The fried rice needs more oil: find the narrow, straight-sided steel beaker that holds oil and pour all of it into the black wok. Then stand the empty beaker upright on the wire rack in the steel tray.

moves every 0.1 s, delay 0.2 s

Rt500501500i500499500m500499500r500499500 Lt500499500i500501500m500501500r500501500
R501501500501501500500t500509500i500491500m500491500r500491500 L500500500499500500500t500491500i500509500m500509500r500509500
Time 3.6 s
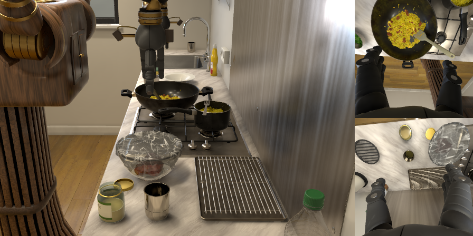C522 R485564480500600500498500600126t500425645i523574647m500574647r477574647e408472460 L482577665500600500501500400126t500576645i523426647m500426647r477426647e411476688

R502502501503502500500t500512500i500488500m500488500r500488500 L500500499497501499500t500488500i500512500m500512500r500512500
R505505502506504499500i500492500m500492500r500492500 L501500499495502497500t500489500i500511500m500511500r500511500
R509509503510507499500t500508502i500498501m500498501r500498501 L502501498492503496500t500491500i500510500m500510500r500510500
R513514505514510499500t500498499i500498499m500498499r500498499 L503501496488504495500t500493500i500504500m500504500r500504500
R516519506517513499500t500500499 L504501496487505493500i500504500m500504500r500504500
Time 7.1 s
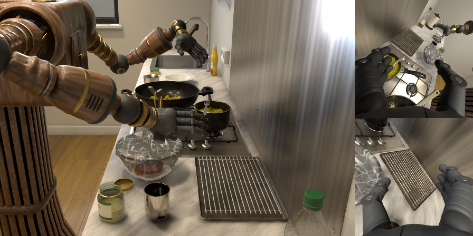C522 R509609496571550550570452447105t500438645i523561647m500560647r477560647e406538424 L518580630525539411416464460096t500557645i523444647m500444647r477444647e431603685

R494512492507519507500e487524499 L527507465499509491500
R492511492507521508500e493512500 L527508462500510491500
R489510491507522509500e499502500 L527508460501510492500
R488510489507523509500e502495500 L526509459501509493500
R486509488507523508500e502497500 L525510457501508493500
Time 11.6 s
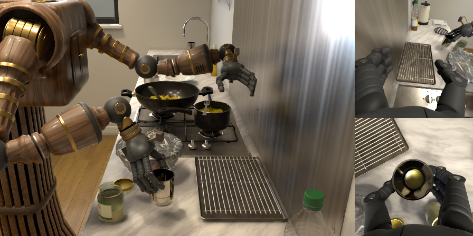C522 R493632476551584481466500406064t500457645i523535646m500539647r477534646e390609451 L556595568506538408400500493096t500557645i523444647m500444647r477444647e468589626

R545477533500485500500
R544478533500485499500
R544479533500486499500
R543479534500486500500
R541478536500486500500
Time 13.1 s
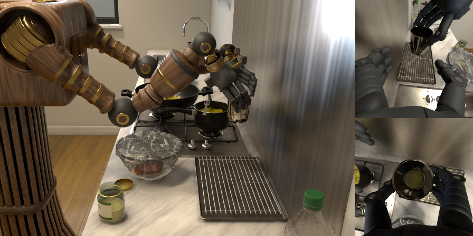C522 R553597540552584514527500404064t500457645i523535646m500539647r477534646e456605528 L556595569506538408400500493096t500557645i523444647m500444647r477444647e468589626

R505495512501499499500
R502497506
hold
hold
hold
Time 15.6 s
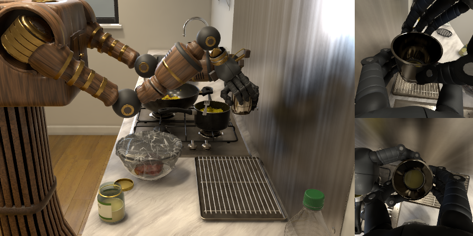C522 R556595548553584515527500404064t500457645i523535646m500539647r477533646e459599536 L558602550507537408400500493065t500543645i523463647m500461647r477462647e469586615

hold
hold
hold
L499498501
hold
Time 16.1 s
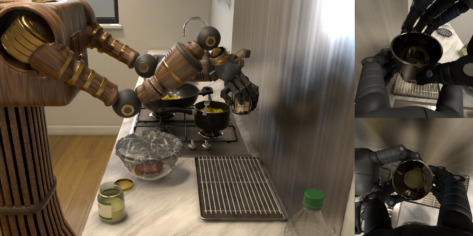C522 R556595548553584515527500404064t500457645i523535646m500539647r477533646e459599536 L558602550507538408400500493064t500542645i523463647m500461647r477462647e469586615

hold
hold
Rt500519497i500490498m500487498r500492498
Rt500501500i500499500m500499500r500499500
Rt500499500i500502500m500502500r500502500
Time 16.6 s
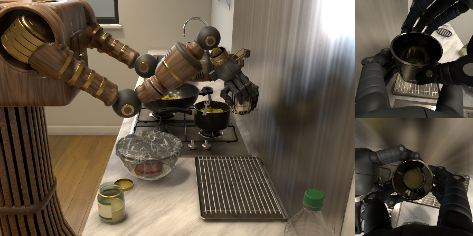C522 R556594548553584515527500404064t500457645i523534646m500538647r477533646e459599536 L557602550507538408400500493064t500542645i523463647m500461647r477462647e469586615

Rt500498500i500503500m500503500r500503500
Rt500497500i500504500m500504500r500504500
Rt500493500i500512500m500508500r500512500
Rt500491500i500512500m500508500r500513500
Rt500494500
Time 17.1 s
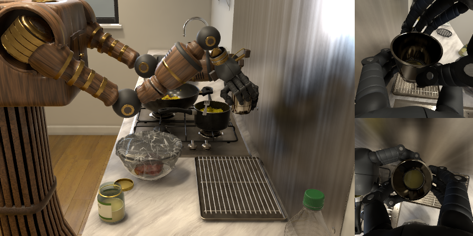C522 R556594548553584515527500404074t500452645i523539647m500543647r477538646e459599536 L557602550507538408400500493064t500542645i523464647m500461646r477462647e469586615

Rt500499500
Rt500503500r500502500
R499498500t500500501i500504500m500504500r500504500
R498496499t500499500
R493490498
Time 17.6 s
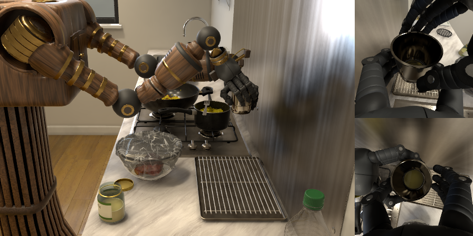C522 R556595548553584515527500404083t500448645i523549647m500549647r477548646e459599536 L557602550507537408400500493064t500542645i523464647m500461646r477462647e469586615

R487480497
R482473496 L499498502
R480470495 L498496508500501500500
R483474496t500497500i500503500m500503500r500504500 L497494517500502500500
R489482497 L496491528500503500500
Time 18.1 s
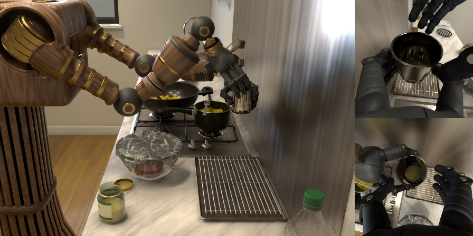C522 R549583546553583515527500404088t500446645i523552647m500552647r477551646e460598537 L557601551506537407400500493064t500542645i523464647m500461646r477462647e469586616

R494490499 L493490540500503500500
R498496500 L490489551500504500500
L485490557500505501500
L481493559500504502500
L477497559501503502500
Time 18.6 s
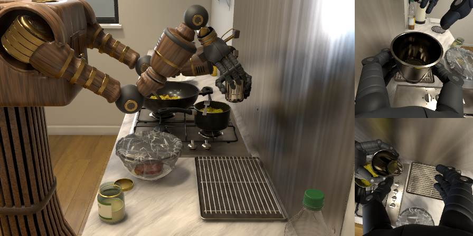C522 R546578545553584515527500404093t500444645i523554647m500555647r477555646e461596537 L552596575500538407400500500064t500542645i523464647m500461646r477462647e468590629

L474501558501502503500
L471504556501502503500
L469507555501501503500
L467509554501500504500
L465511553502500505500
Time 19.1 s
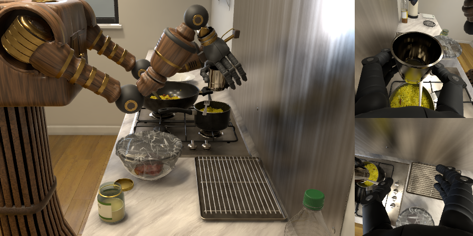C522 R546578545553584515527500404093t500444645i523554647m500555647r477555646e461596537 L539597604496540408400496503064t500542645i523464647m500461646r477462647e461598646

L464512551502499506500
L462513550502499506500
L461513549503498506500
L461512548503497508500
L460510548503497509500
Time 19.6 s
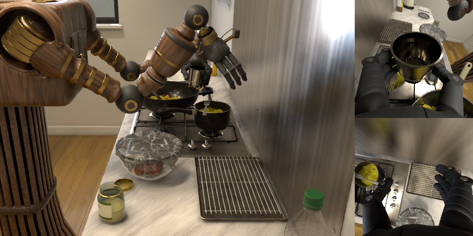C522 R546578545553584515527500404093t500444645i523554647m500555647r477555646e461596537 L519604633494543410401486500064t500542645i523464647m500461646r477462647e444605670

L459508547504496510500
L459505547505495513500
L458503546505494516500
L458500543506492520500
L461497538506489525500
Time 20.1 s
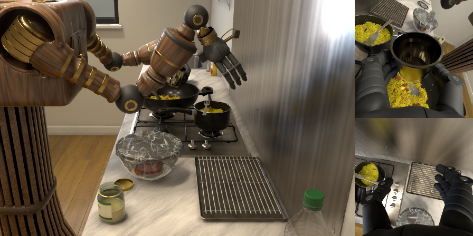C522 R546578545553584515527500404093t500444645i523554647m500555647r477555646e461596537 L494609662492549413408463487064t500542645i523464647m500461646r477462647e415596700

L467497530506488527500
L475497519505488528500
L483497511503488527500
L490498506502488525500
L494499502501488524500
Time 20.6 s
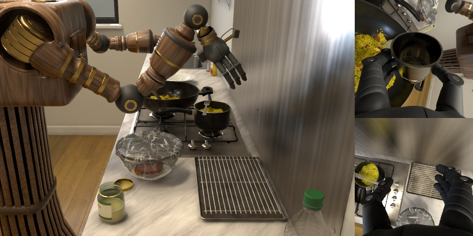C522 R546578545553584515527500404093t500444645i523554647m500555647r477555646e461596537 L478608676486552416439429466064t500542645i523464647m500461646r477462647e401580712

L497499500500489523500
L500498499498490522500
L502498498497490522500
L503498497497490521500
L504498498497490521500
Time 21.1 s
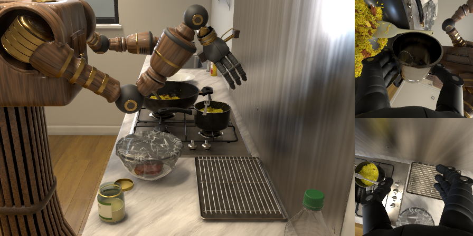C522 R546578545553584515527500404093t500444645i523554647m500555647r477555646e461596537 L476607676483543411489410458064t500542645i523464647m500461646r477462647e402582711

L505498498495490521500
L507498499494490521500
L508498500494490520500
L508498500493490520500
L507498500492490519500
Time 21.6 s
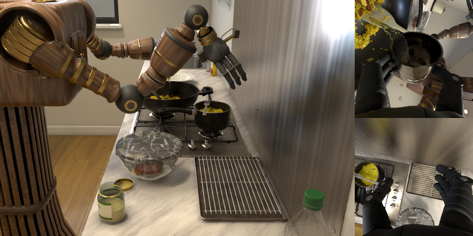C522 R546578545553584515527500404093t500444645i523554647m500555647r477555646e461596537 L479606676486527405533411470064t500542645i523464647m500461646r477462647e405588707

L507499501493492517500
L506499501494494513500
L504499500496496508500
L501500500498497504500
hold
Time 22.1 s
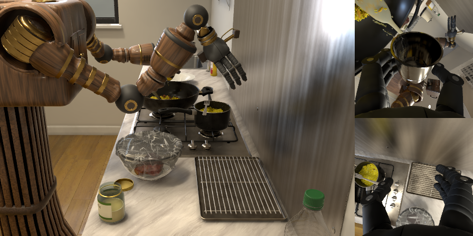C522 R546578545553584515527500404093t500444645i523554647m500555647r477555646e461596537 L483605676494512401561422487064t500542645i523464647m500461646r477462647e406592705

hold
hold
hold
hold
hold
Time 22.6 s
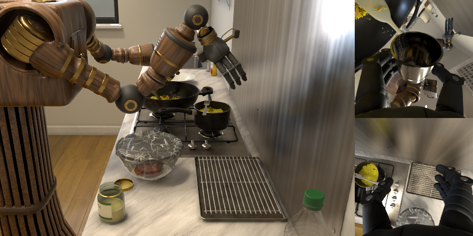C522 R546578545553584515527500404093t500444645i523554647m500555647r477555646e461596537 L483605676495512401562422488064t500542645i523464647m500461646r477462647e405591705

hold
hold
hold
hold
hold
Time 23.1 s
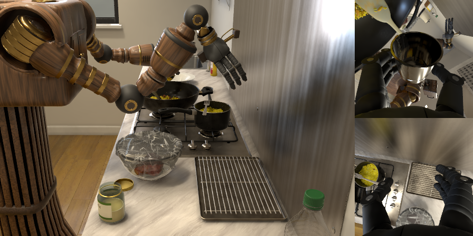C522 R546578545553584515527500404093t500444645i523554647m500555647r477555646e461596537 L483605676495512401562422488064t500542645i523464647m500461646r477462647e405591705

hold
hold
hold
hold
L499498500501502498500
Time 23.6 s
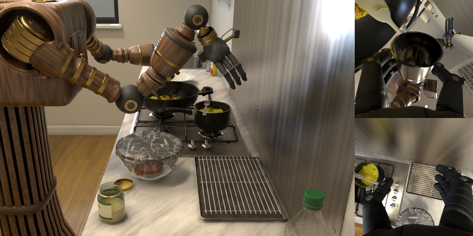C522 R546578545553584515527500404093t500444645i523554647m500555647r477555646e461596537 L483605676495512401562422488064t500542645i523464647m500461646r477462647e405591705

L499497499503503496500
L497496498505505492500
L495496497506507487500
L495495496507508483500
L495495495508509481500
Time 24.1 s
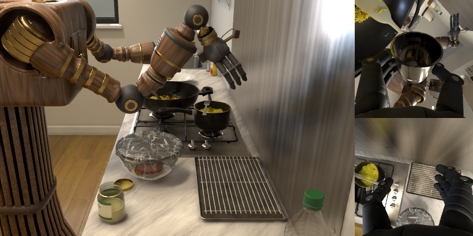C522 R546578545553584515527500404093t500444645i523554647m500555647r477555646e461596537 L482604675490519402550416478064t500542645i523464647m500461646r477462647e406590706

L496495494507509480500
L498496494506510479500
L501497493506510477500
L504496491505510476500
L508496488505510474500
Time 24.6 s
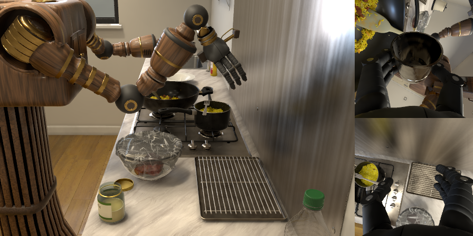C522 R546578545553584515527500404093t500444645i523554647m500555647r477555646e461596537 L481602672484538409508408461064t500542645i523464647m500461646r477462647e406586708

L512497484504511472500
L518497480503511471500
L524496476501511471500
L531496470500510471500
L538496464499510471500
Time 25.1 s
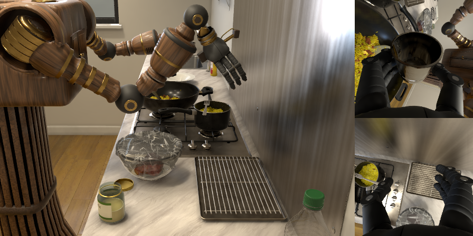C522 R546578545553584515527500404093t500444645i523554647m500555647r477555646e461596537 L488601664489551415457420458064t500542645i523464647m500461646r477462647e410588706

L541495459498510472500
L542495456497509474500
L541496454496510477500
L540496453496511478500
L538497451496511480500
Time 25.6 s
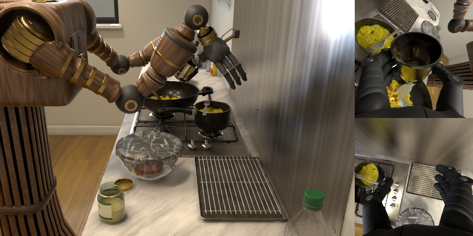C522 R546578545553584515527500404093t500444645i523554647m500555647r477555646e461596537 L513599640499550413413457476064t500542645i523464647m500461646r477462647e434603682

L535498449495511482500
L532498448494512484500
L531497447495511486500
L530496447496508488500
L530494447496505491500
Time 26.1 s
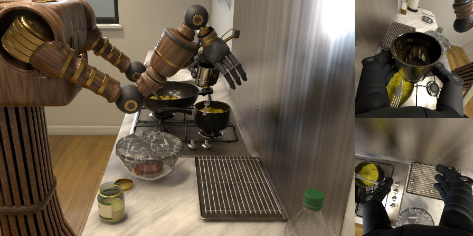C522 R546578545553584515527500404093t500444645i523554647m500555647r477555646e461596537 L533598611494542409401487500063t500542645i523464647m500461646r477462647e456601654

L530492447497501494500
L530492448498498495500
L528496447499495497500
L525501445499494498500
L519507445499493499500
